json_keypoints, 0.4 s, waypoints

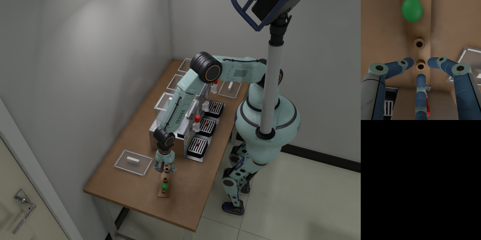R 338 436 801, 4 -1 -100, 95 -30 4, 29, tips 0 -23 147, 20 11 146, -19 12 146. Base. Camera -76 1237 2078, 26 -64 -72, -93 -36 -2
{"arm": {"points": [333.0, 437.2, 920.5, 314.1, 443.1, 799.7, 361.0, 428.5, 801.6], "thumb": [0.0, -23.0, 146.7], "index": [19.5, 11.0, 146.2], "middle": [-19.0, 11.6, 146.4]}, "base": [0.0, 0.0, 0.000]}

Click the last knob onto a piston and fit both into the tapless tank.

{"arm": {"points": [326.4, 462.1, 913.4, 298.5, 470.2, 793.2, 356.0, 453.8, 793.6], "thumb": [0.0, -28.1, 146.3], "index": [24.3, 14.1, 146.2], "middle": [-24.1, 13.9, 146.5]}, "base": [-0.2, 0.2, 0.000]}
